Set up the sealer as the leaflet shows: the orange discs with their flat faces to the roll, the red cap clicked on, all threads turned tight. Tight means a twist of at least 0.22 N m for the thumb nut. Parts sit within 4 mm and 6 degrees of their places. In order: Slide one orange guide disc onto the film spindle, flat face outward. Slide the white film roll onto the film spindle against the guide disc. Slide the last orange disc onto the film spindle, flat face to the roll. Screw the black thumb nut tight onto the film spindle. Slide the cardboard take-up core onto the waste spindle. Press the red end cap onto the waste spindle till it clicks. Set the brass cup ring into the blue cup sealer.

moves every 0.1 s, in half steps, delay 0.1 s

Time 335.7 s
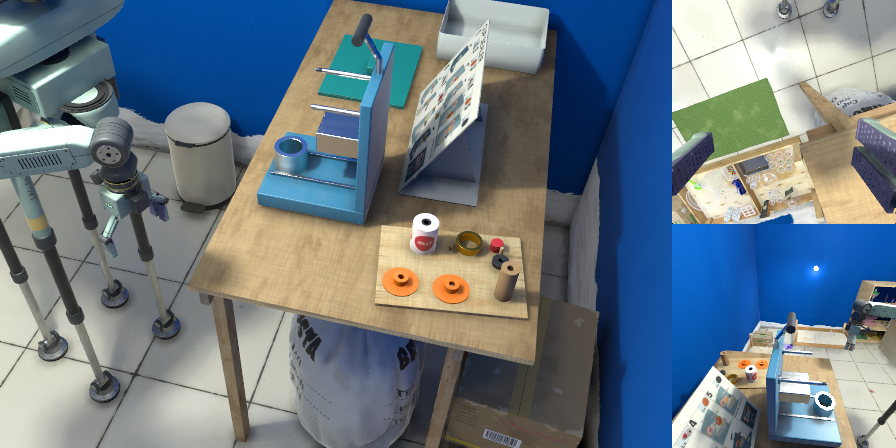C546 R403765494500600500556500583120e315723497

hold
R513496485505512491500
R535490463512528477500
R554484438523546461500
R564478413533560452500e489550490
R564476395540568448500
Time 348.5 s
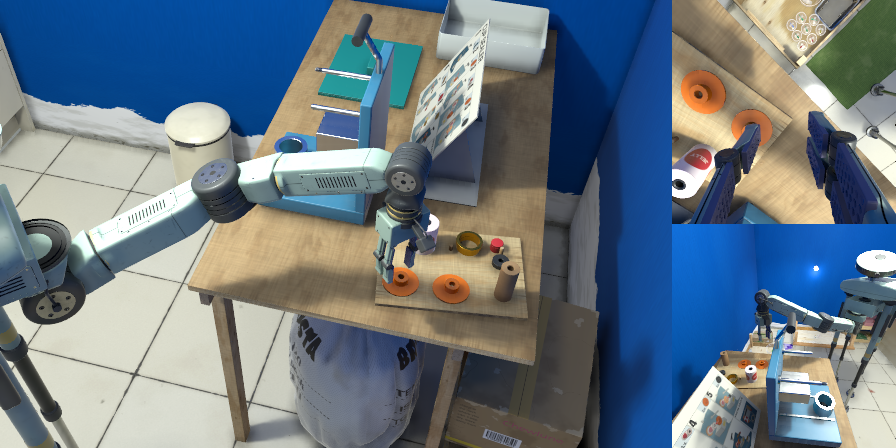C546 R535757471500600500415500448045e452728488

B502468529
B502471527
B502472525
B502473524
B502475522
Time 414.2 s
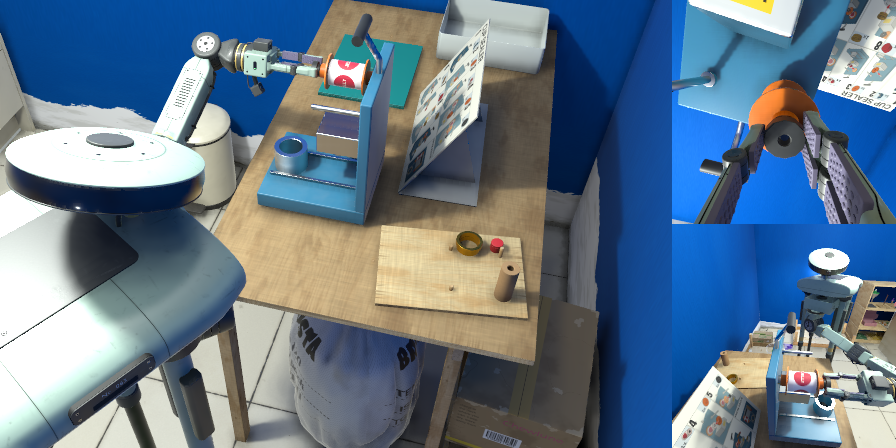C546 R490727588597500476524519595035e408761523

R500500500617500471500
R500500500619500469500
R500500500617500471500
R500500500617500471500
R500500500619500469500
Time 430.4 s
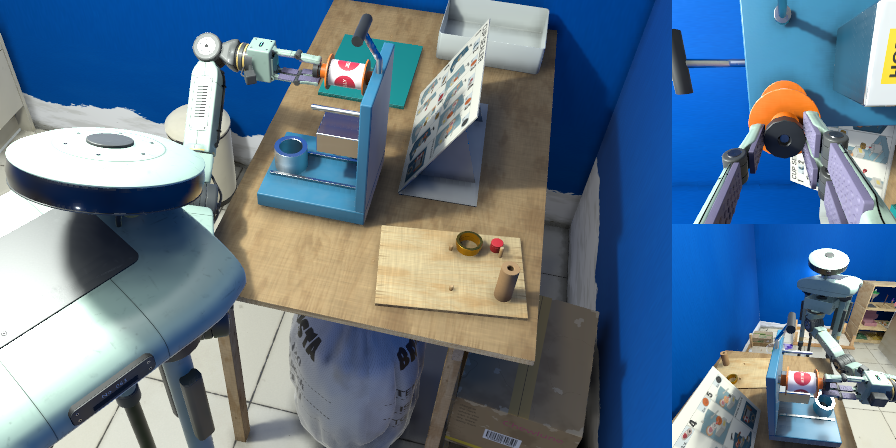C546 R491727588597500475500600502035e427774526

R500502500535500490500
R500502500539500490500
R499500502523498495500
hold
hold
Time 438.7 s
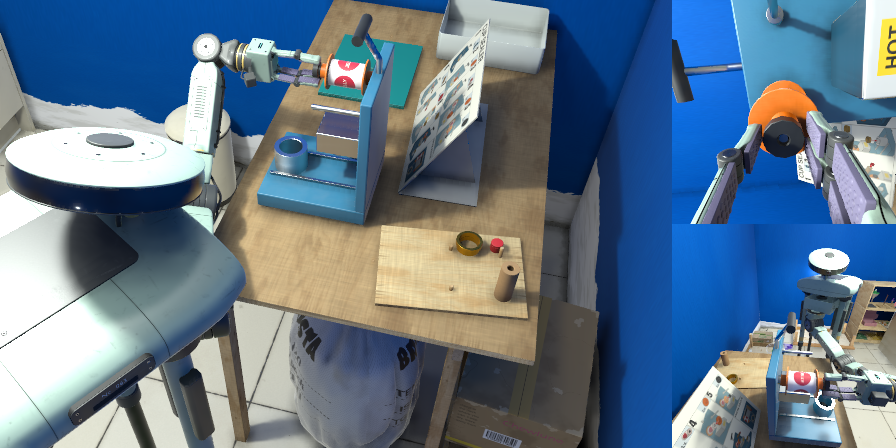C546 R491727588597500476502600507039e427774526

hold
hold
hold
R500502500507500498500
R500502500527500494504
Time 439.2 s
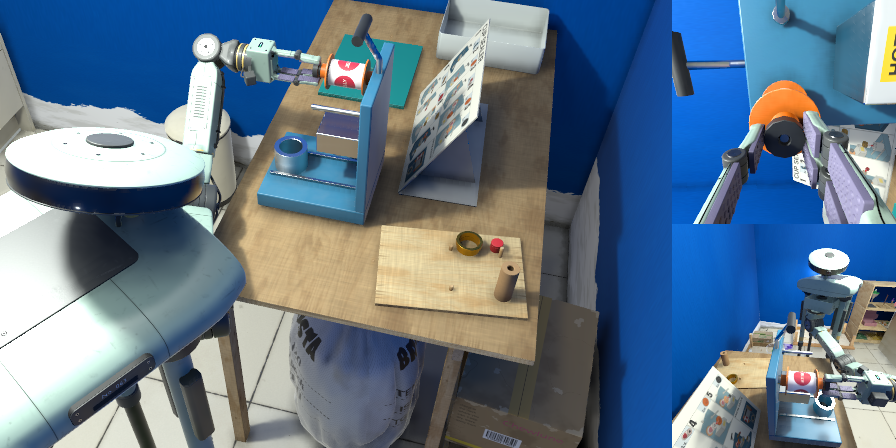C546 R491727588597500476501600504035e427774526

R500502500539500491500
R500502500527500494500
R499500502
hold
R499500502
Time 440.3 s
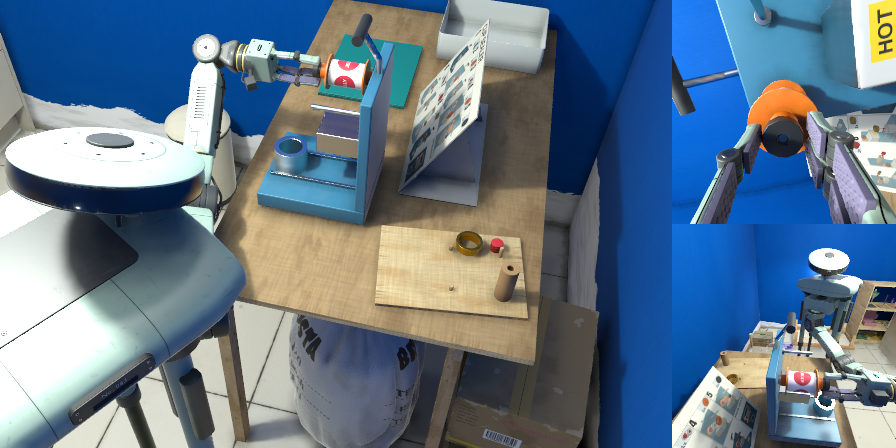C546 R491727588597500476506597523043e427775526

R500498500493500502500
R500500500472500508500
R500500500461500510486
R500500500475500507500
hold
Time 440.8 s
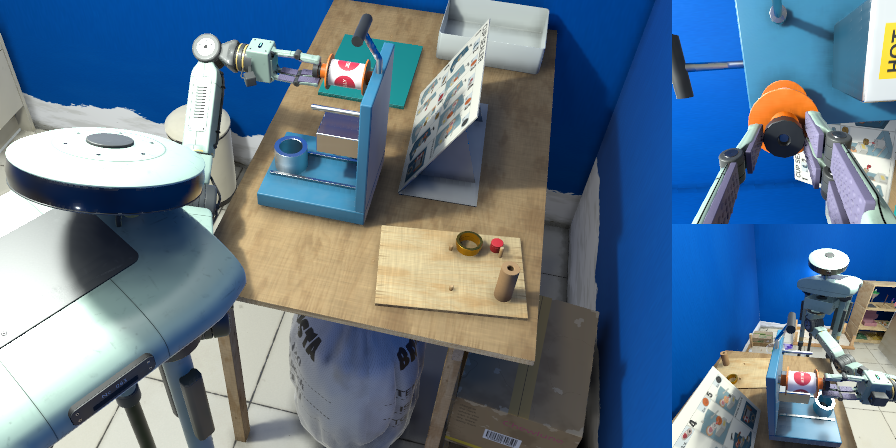C546 R491727588597500476501600504037e426774526

hold
hold
hold
R500502500507500498500
R500502500528500492504
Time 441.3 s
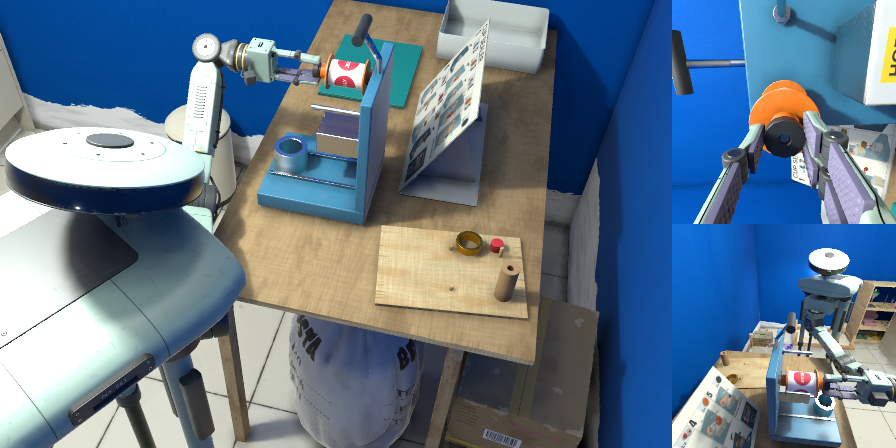C546 R491727588597500476501600504035e426774526

R500502500539500490500
R500502500527500494500
hold
R499500502
hold
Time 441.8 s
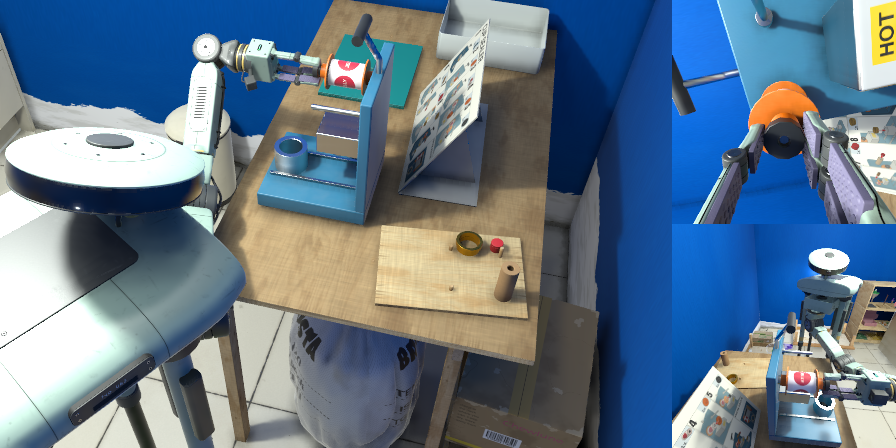C546 R491727588597500476505597522035e427775526

hold
hold
R499500502503500499510
R499500502503500499507
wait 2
R500500500491500503500
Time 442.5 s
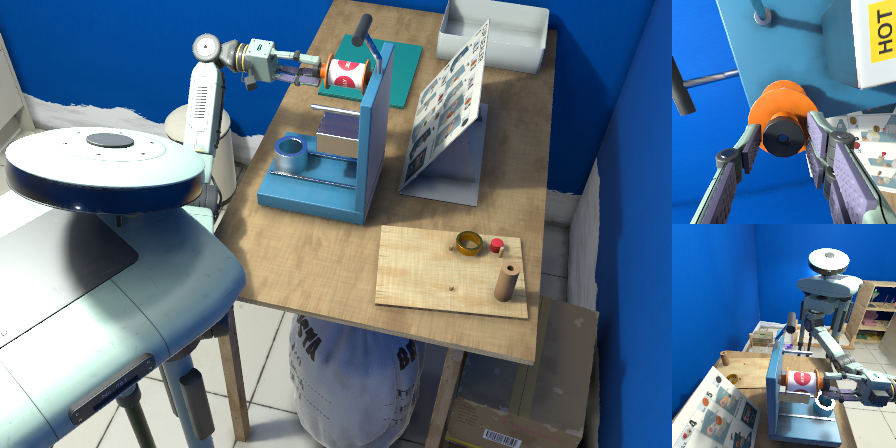C546 R491727588597500476506597523042e427774526

R500500500468500508500
R500500500456500511486
R500500500472500508500
hold
hold
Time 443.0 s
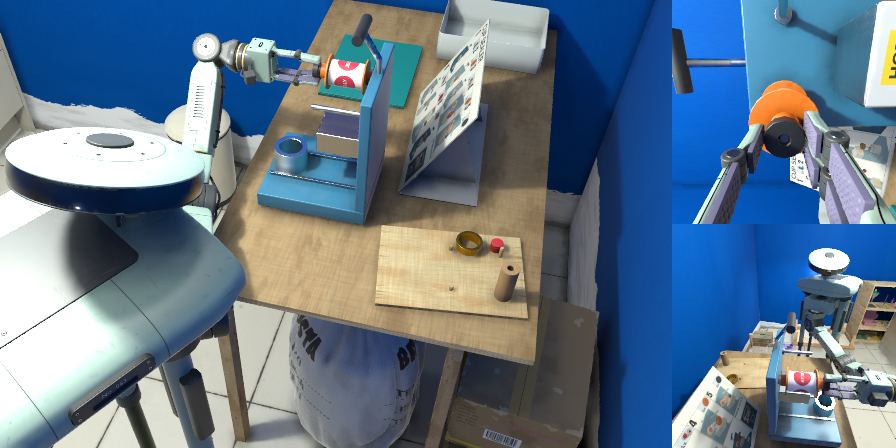C546 R491727588597500476500600501036e426774526

hold
hold
R500502500505500497500
R500502500516500495500
R500502500528500492500
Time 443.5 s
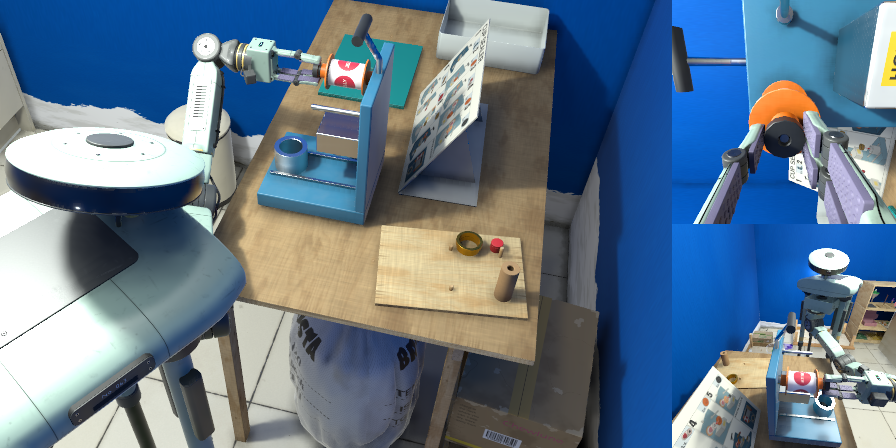C546 R491727588597500476500600501036e426774526

R500502500534500492500
R499502502530500493500
R499500502516500497500
hold
R499500502503498499504
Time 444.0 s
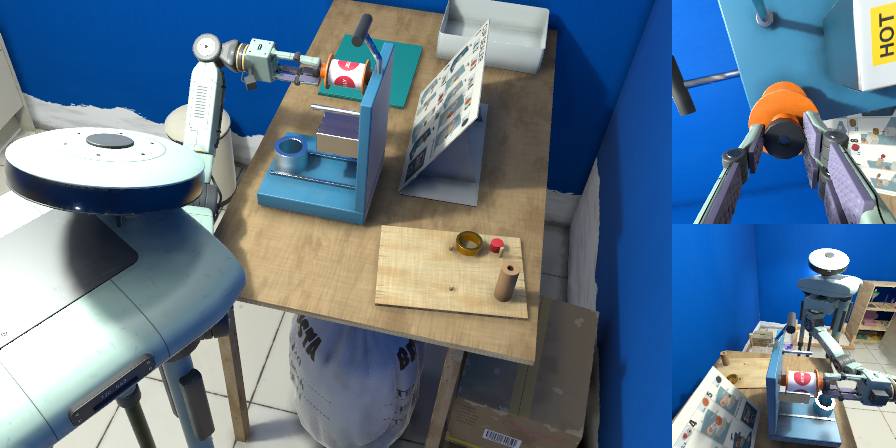C546 R491727588597500475506597522035e427774526

hold
hold
hold
R499500502502500501510
R499500502502500501507
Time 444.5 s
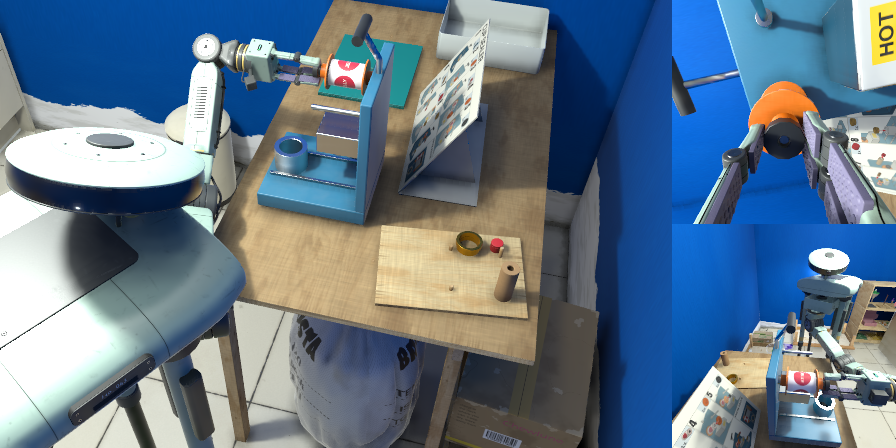C546 R491727588597500476506597522035e427775526

hold
hold
R500500500493500502500
R500500500473500506500
R500500500463500509486
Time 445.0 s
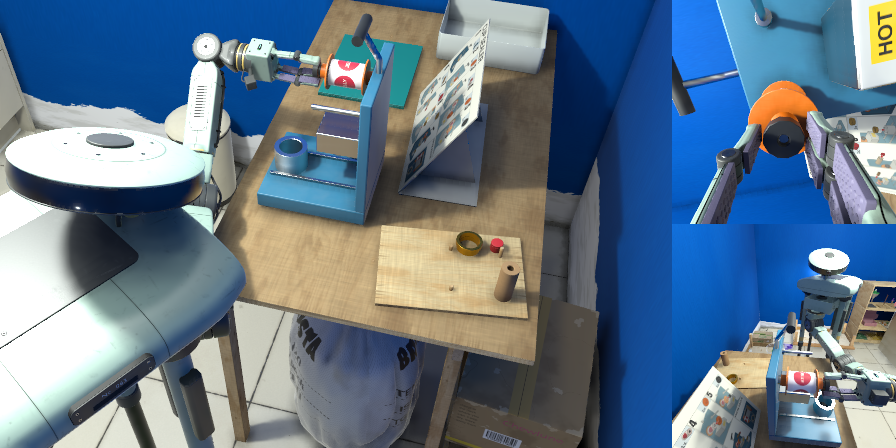C546 R491727588597500475505598521042e427774526

R500500500477500505500
hold
hold
hold
hold
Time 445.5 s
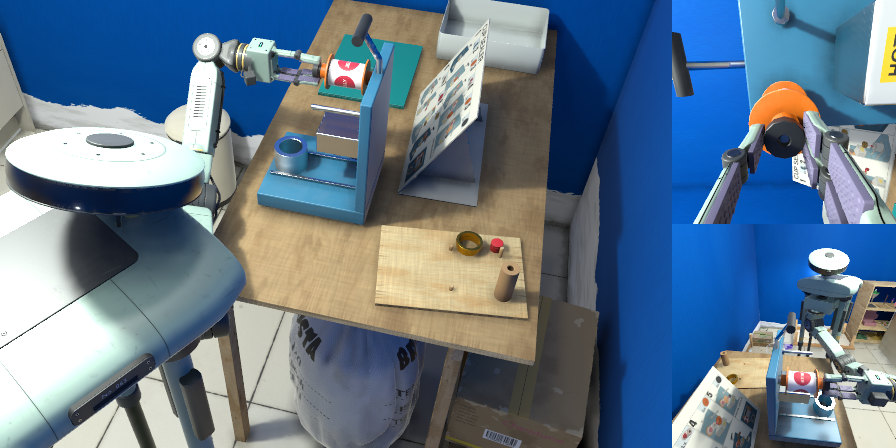C546 R491727588597500475501600504036e426774526

R500502500507500498500
R500502500527500494500
R500502500539500491500
R499500502525500493500
R499500502
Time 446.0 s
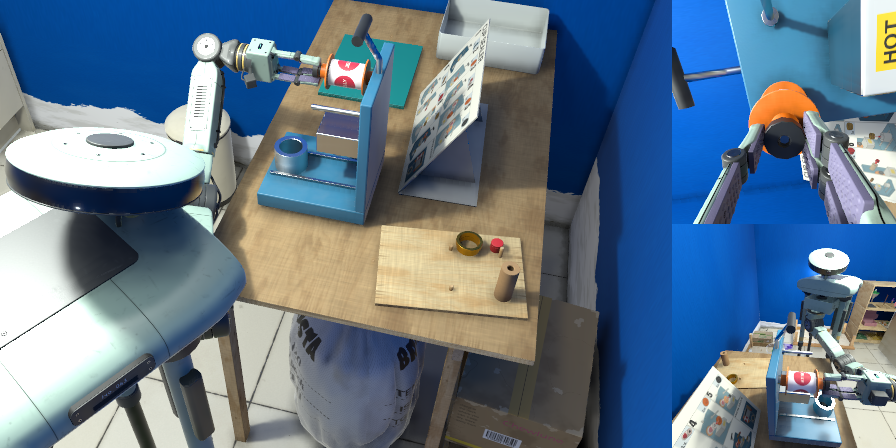C546 R491727588597500475505598519036e427774526

hold
R499500502503498499504
hold
hold
R499500502503500499512
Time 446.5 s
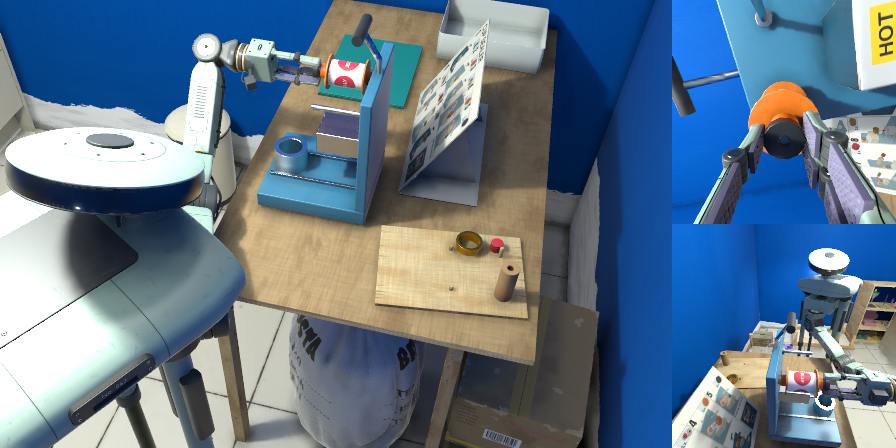C546 R491727588597500475506597522035e427774526

hold
R500500500500500500500
hold
hold
hold
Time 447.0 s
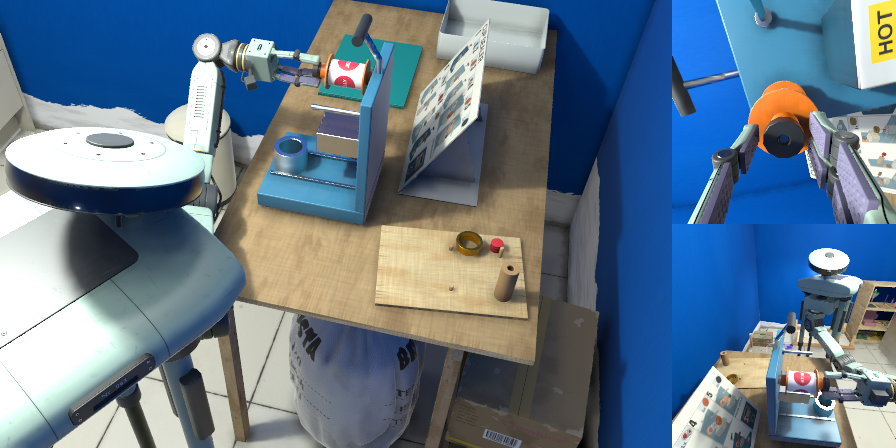C546 R491727588597500475506597523048e427774526

R468500507500498500504
R436498509501498503500
R420496493503496505500
R422494468503494509500e454516485
R440496438506490519500e453540476
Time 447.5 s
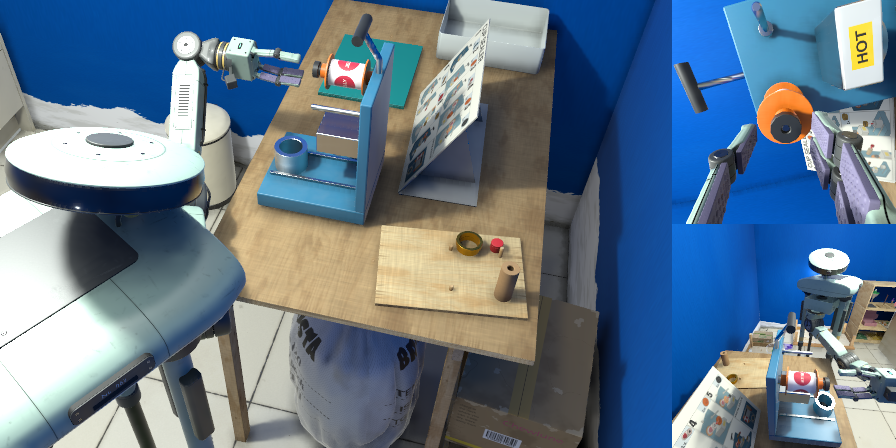C546 R478727588598503478503597524052e421773525

R466496411511486525500e452550472
R497500392515484530500e454550468
R521504385521484534500
R540510383524484535500
R554514387524486535500
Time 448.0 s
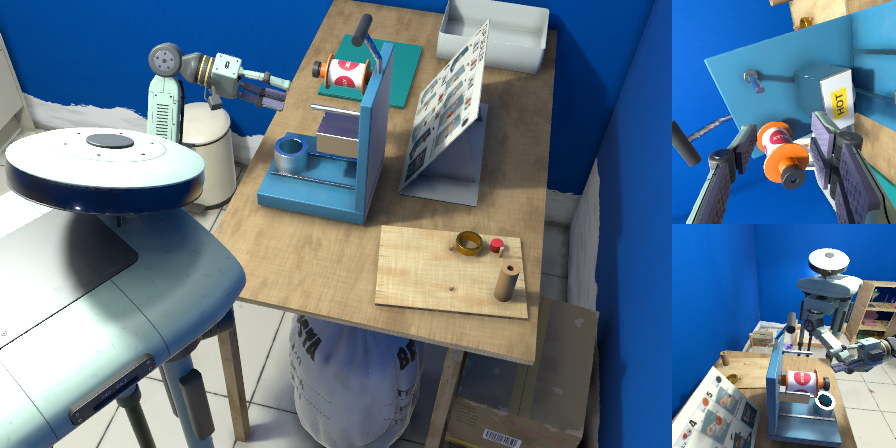C546 R474727562595530495474590535052e409784518

R567518391524488537500e477486494
R574520400524488537500e470456501
R581524404523490539500e483436513
R587528406523490539500
R592528412522490541500e510388528
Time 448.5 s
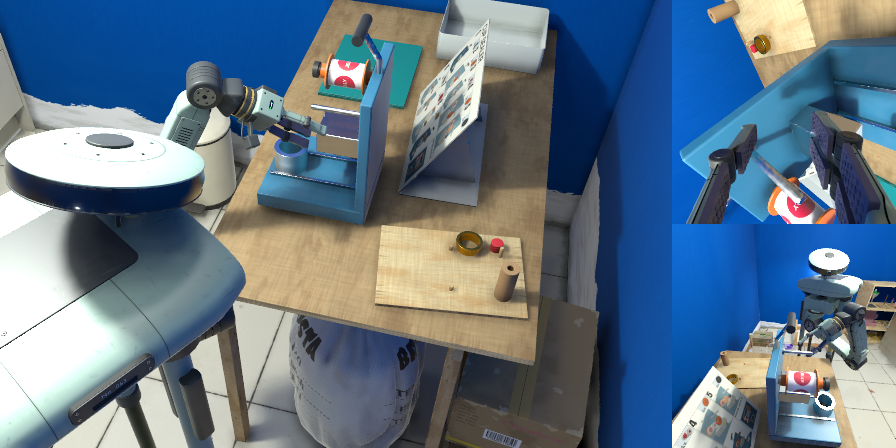C546 R493732534579559517441565547051e403778517

R594530419522492541500
R594532423521492540500e560358530
R597532428519492540500e587348522
R598530433515496537500e593344505
R599532433513500532500e611364494
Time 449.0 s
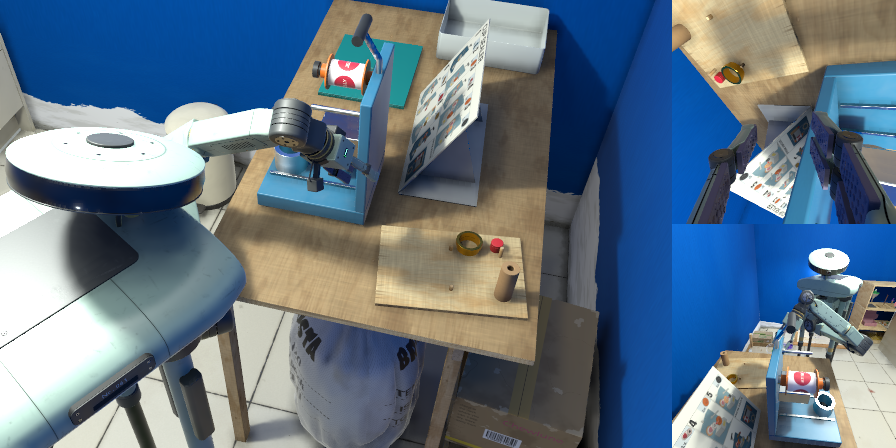C546 R519741514550579536419528551052e415743525

R600534438510504522500e620412493
R603534441508510513500e623454496
R607536442508514509500e627486497
R611538443506516506500e625496490
R612540446507516504500e617498481
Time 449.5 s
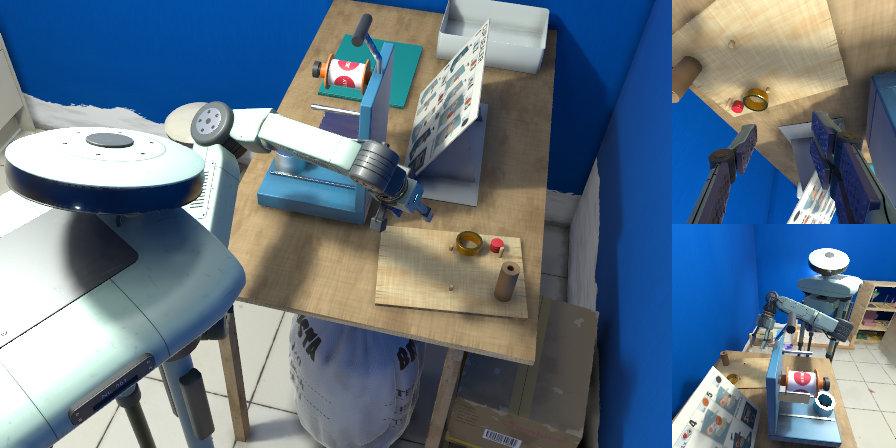C546 R546750498538583541419509557052e447721523

R614540447507516504500
R612540448504516506500
R611540450504514506500
R606540452503510503500
R594538457502508501500
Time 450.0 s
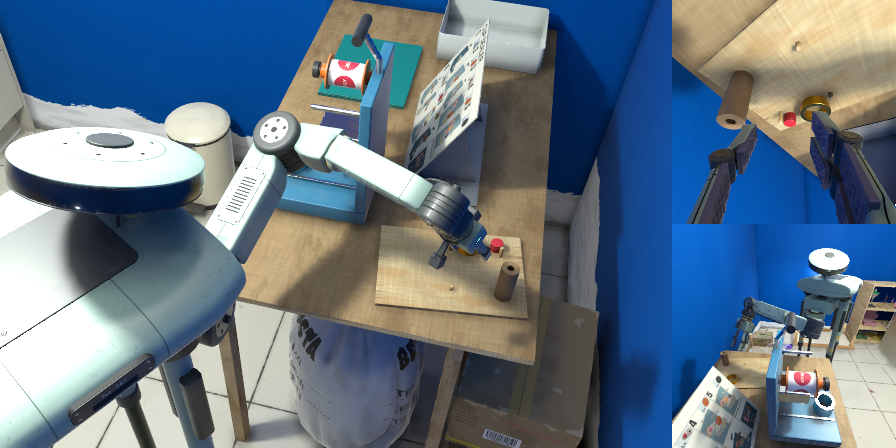C546 R576761484538583541426501567052e478720515

R572530467e565522469
R550520476e545520479
R525510487
R508504496
hold
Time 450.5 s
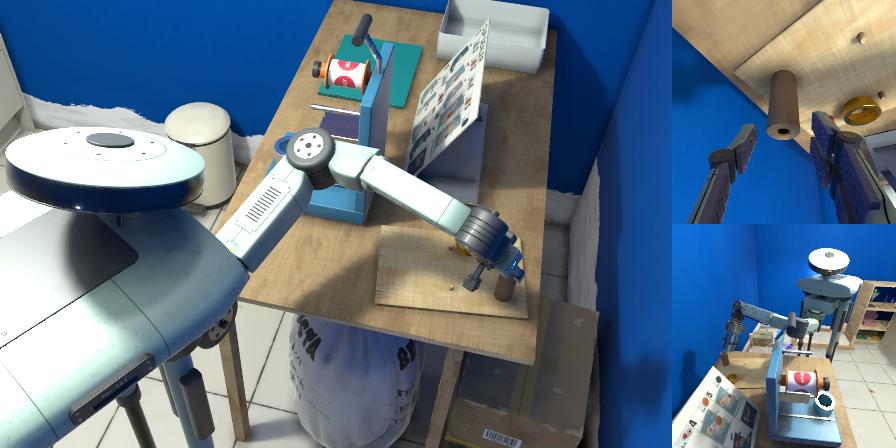C546 R589767477539583541428500569052e494724507

hold
R508518509
R514534515
R519542519
R519542519
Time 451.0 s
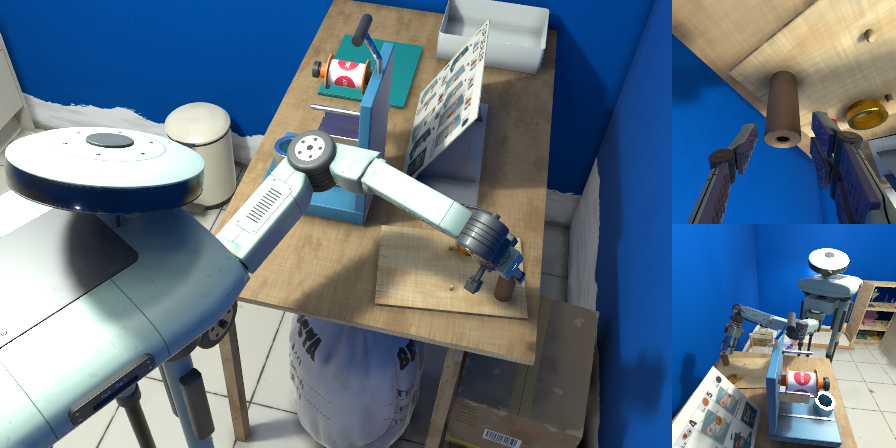C546 R591771480539583540428500569052e494726508

R517534518
R513524513
R506514506
hold
hold
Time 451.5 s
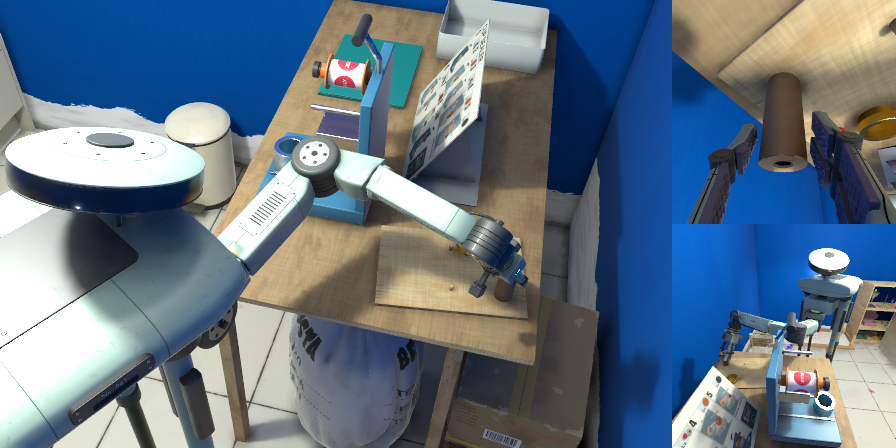C546 R595778483539583540428500569052e496730508

R500500500502500501480
hold
R500500500500500500500
hold
hold
hold
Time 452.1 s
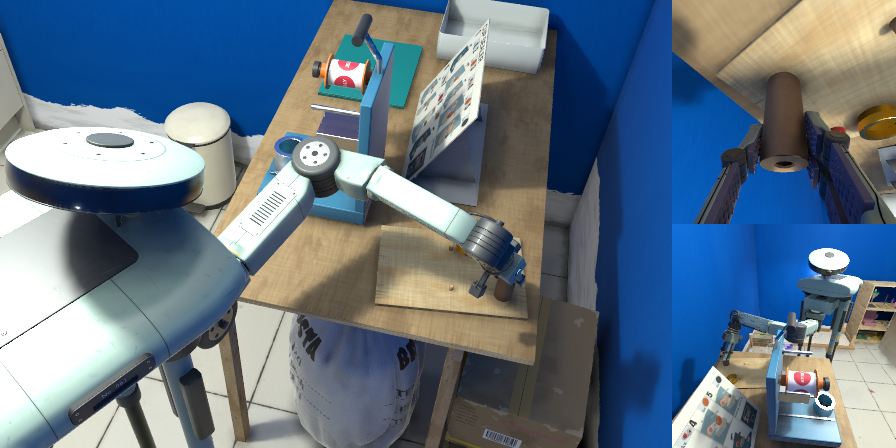C546 R595778483539583541428500569037e496730508

hold
hold
R500472500
R497444501
R484436505498502499500
R464446514
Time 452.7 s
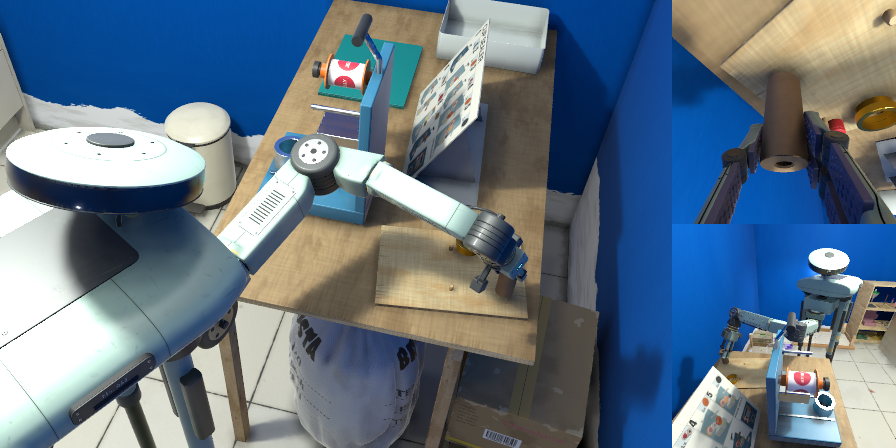C546 R595773483539583541428500569036e495727508

R438458524493504496500e432492541
R412464530488510492500e398508562
R393474539481514487500
R383480544475514486500
R378484546464504482500
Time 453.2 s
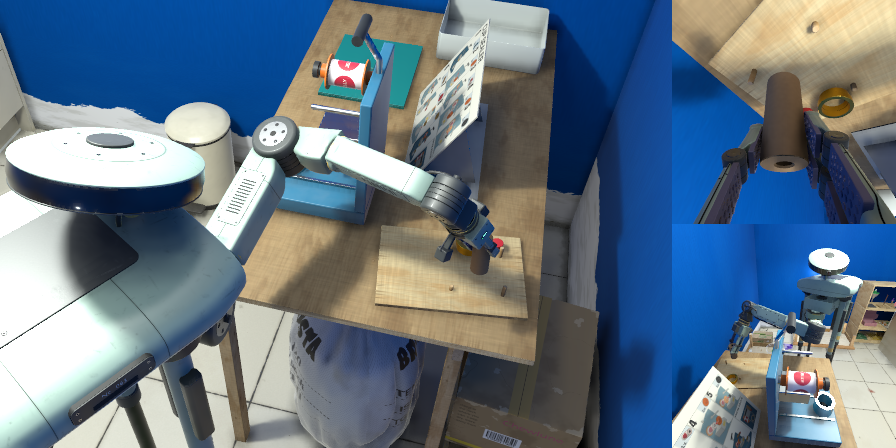C546 R576761489547583531433510574036e473726520

R378486546450490478500
R377486548434468476500e336612525
R380486547423452479500e352614502
R381486550414446487500e368612485
R380484552408446491500e378602469
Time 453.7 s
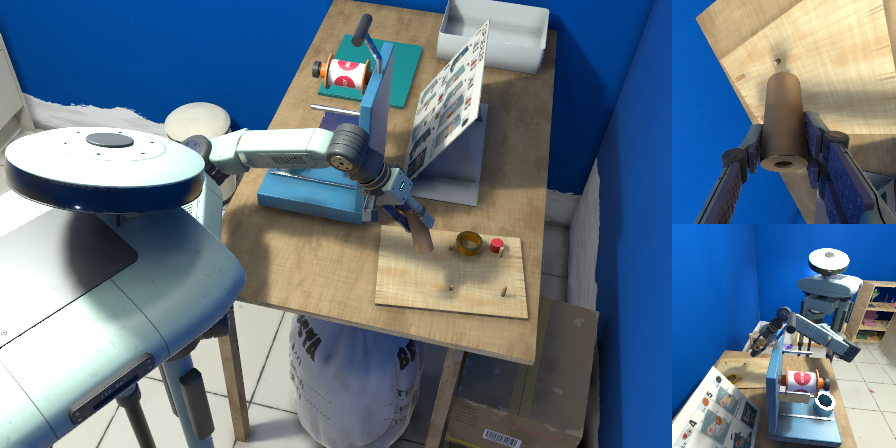C546 R543757502562578501430556544036e429750529

R382484552406448497500
R382482552405450503500
R384480553404456511500
R382476558402458517500
R385472562401462520500
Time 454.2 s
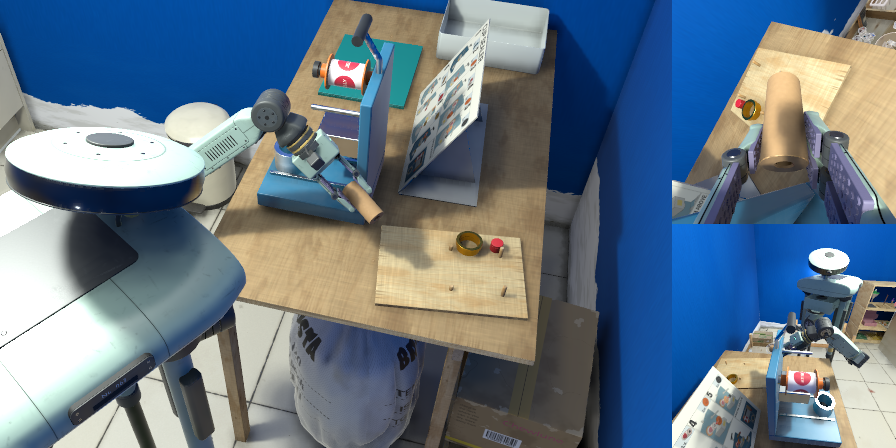C546 R512752515571564470430557456036e402772518

R387470564401466527500
R394466569403468532500
R398458574407468539500e470448490
R408452582416468546500e478420497
R421444588423466551500
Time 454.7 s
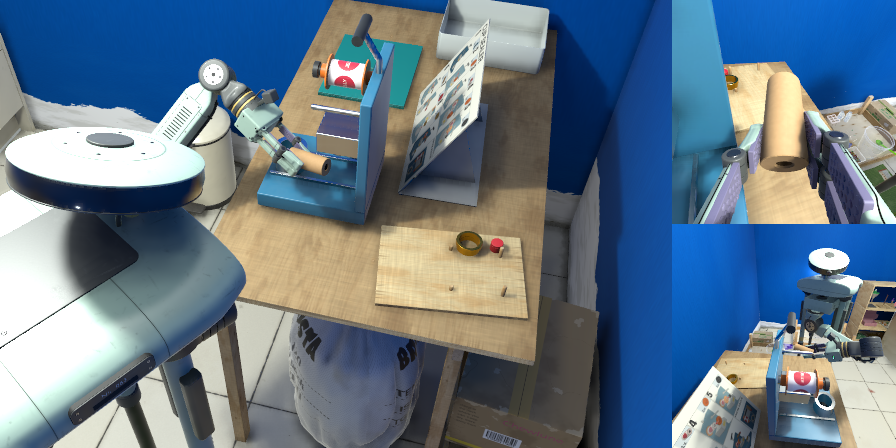C546 R482743533571544445448479417036e390769511

R450442589442470544500
R477444583462478532500
R499456569479488519500
R510470547491494508500
R511488525
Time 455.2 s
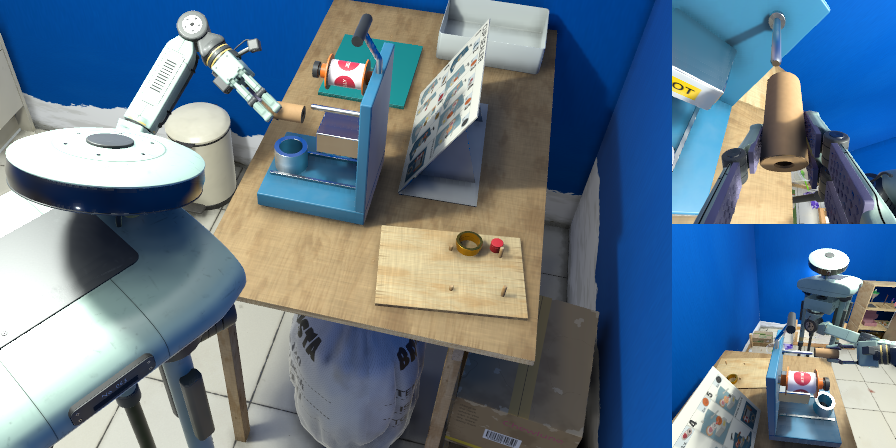C546 R470729555570540441481431430036e396746517

R506496508
hold
hold
hold
R504502501
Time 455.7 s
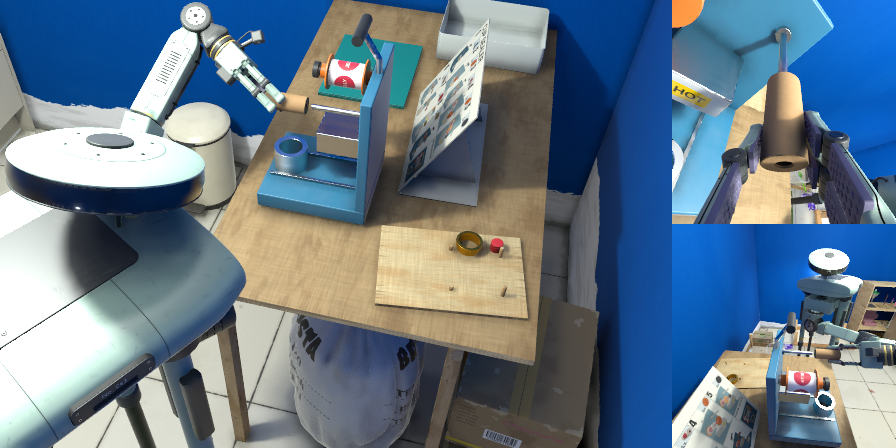C546 R471727557571540442483430431036e399744518

R508502501
R511500499
R509500499
R509500499
R509500499
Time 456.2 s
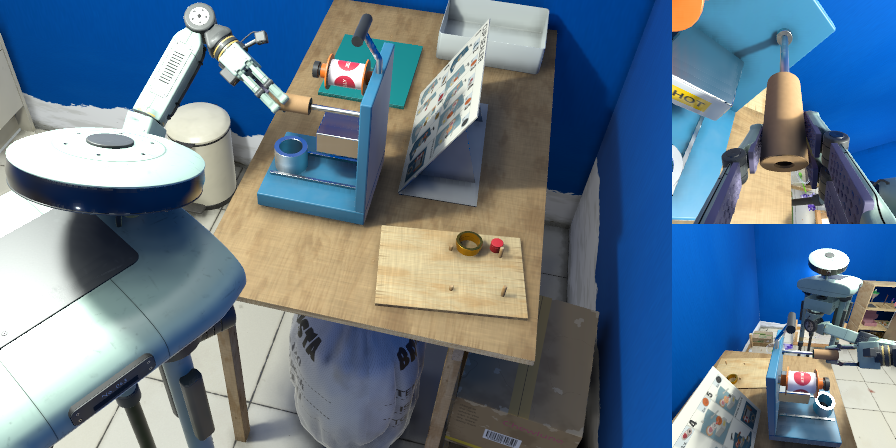C546 R473727557571540441483430431036e400744519

R509500497
R509500497
R509500497
R509500499
R506500500
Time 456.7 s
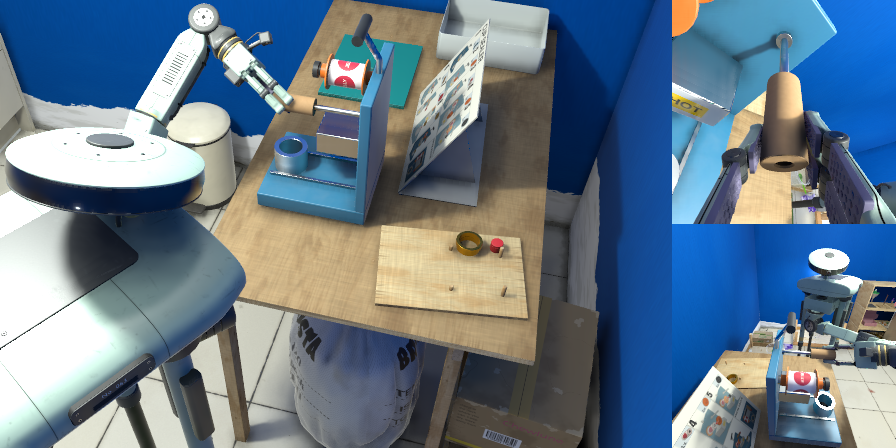C546 R476727557571540441482430431036e401744519

hold
hold
hold
R521500494
R544500489
R557500487
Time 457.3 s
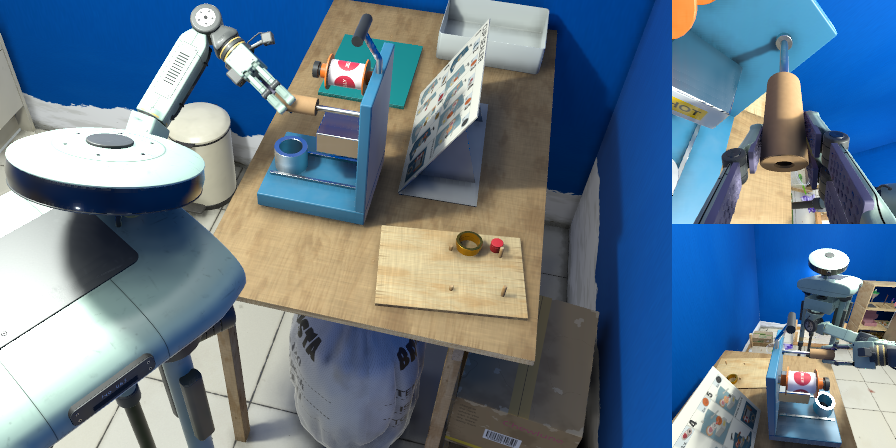C546 R478727556571540441483430431036e401744519

R559500486498500499500
R559500486e517496507
R560500484
R553500486
R543500491
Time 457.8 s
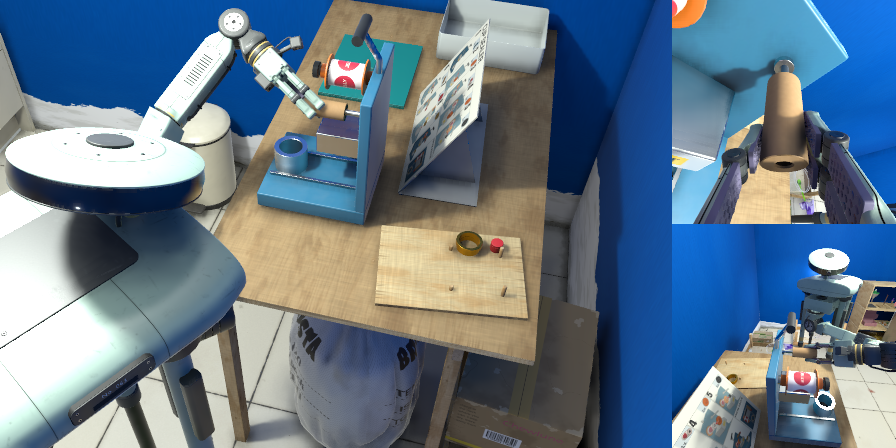C546 R494727552570540441482429432036e406744521

R523500495
R507500498
hold
hold
R500500500500500500513
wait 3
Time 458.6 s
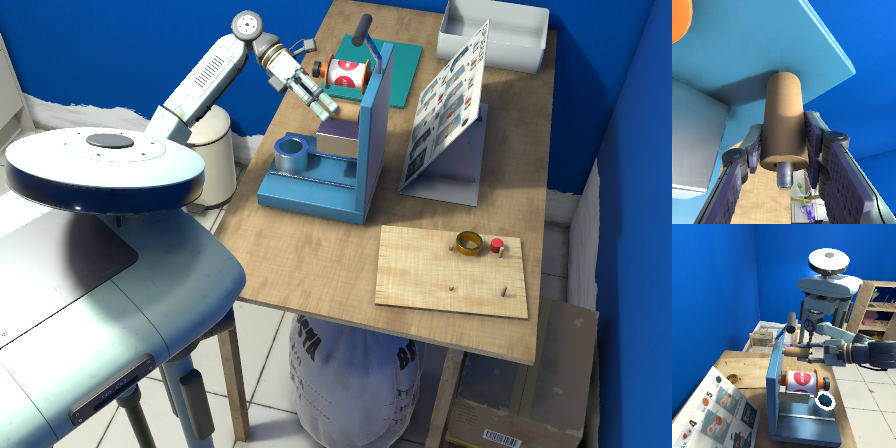C546 R500727551570539441482429432036e408744522

hold
hold
hold
hold
hold
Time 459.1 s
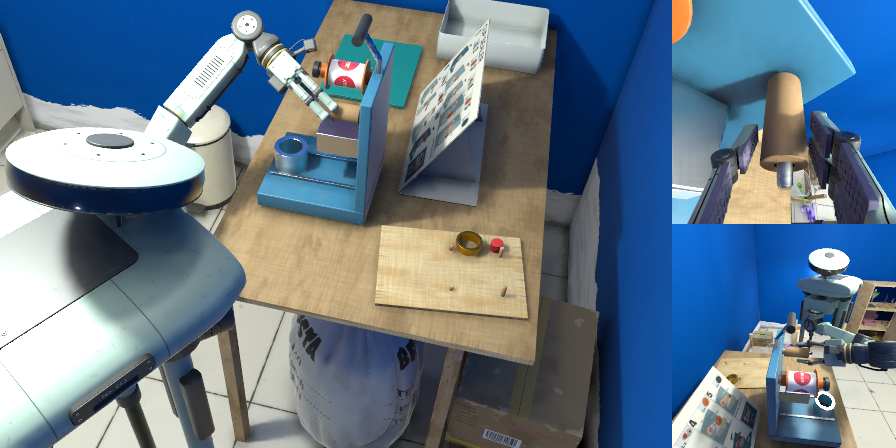C546 R500727551571539441482429432049e408744522

hold
hold
hold
R477486520
R452472539500500500493
R442462542
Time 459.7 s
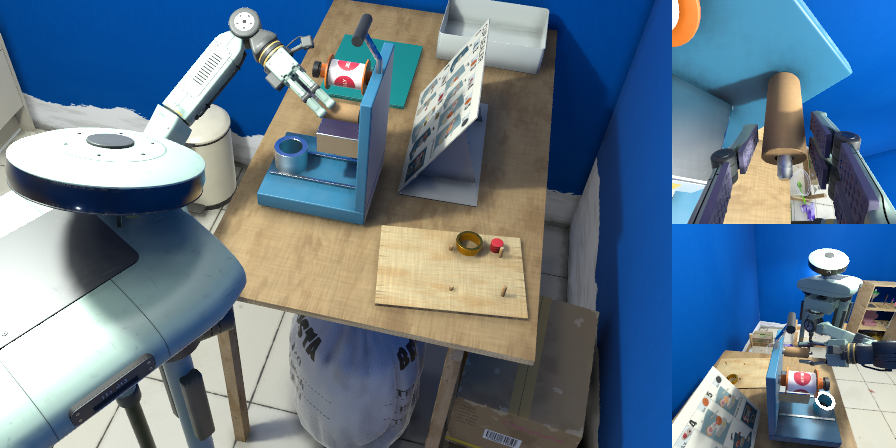C546 R496725554571539441482429432049e409743522

R452458526501500503500
R470452496503500503500
R491448463506500506500
R517446430511500512500
R538450409513500517500e475444473
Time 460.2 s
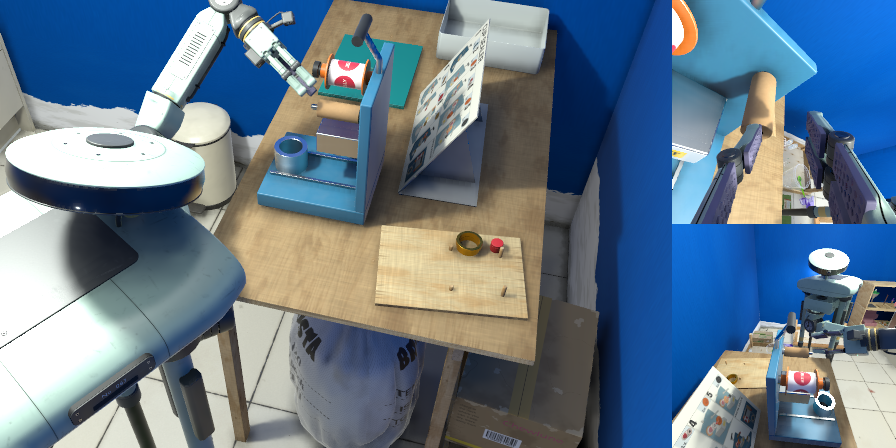C546 R488713553569544443485431429042e410735521

R559464397518500523500e489436475
R574480396519498527500e504434476
R585500406510490533500
R594516413501478542500e542450495
R602532426493464548500e565472513
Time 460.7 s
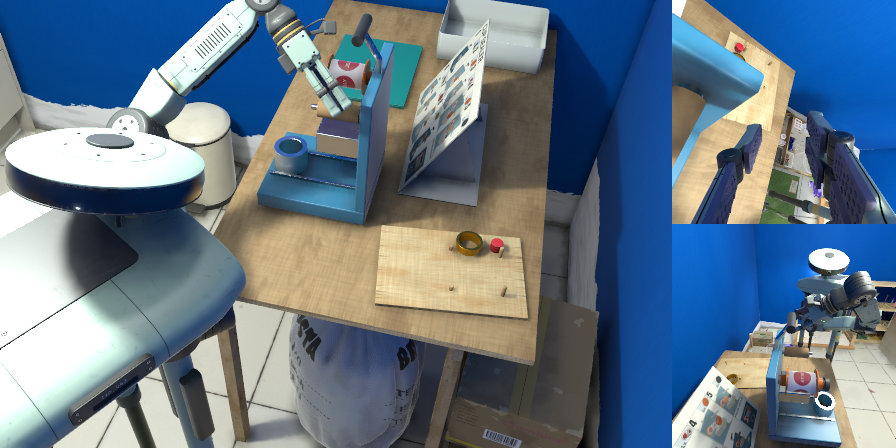C546 R507707527557567453506439421042e408718515

R605544437490452551500e582484520
R607558450487444553500e596494523
R607568461490438551500e610502523
R606576471492436550500e615504516
R601580480495434547500e615504508
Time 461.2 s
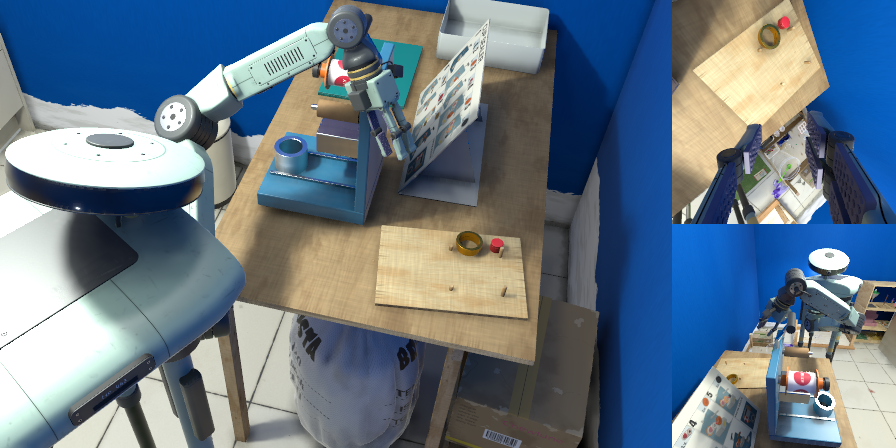C546 R535722512538587468567450445042e432714519

R600586488500430544500e621510502
R600592497503430541500e617506490
R596594504507430538500e613496476
R592592509510428535500e616512473
R593598511513424532500e622524466
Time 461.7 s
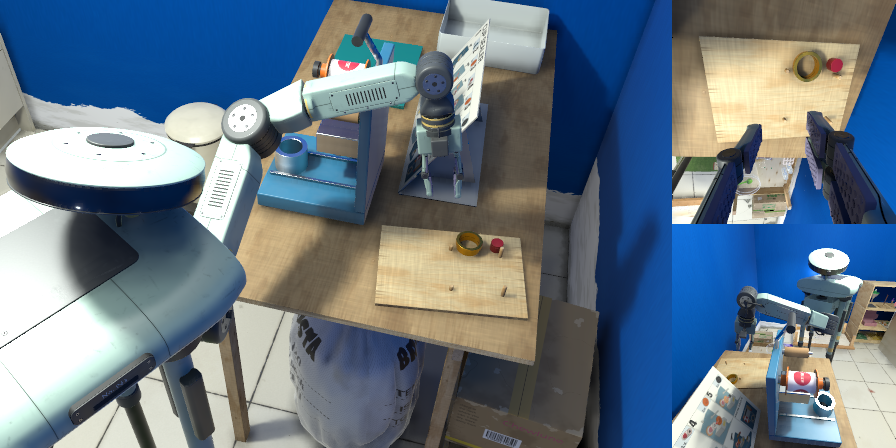C546 R561745510515598487599485500042e463715518

R592602515512426527500
R587600518511428518500
R586600520509428511500
R580594520505444504500
R571584515503462499500
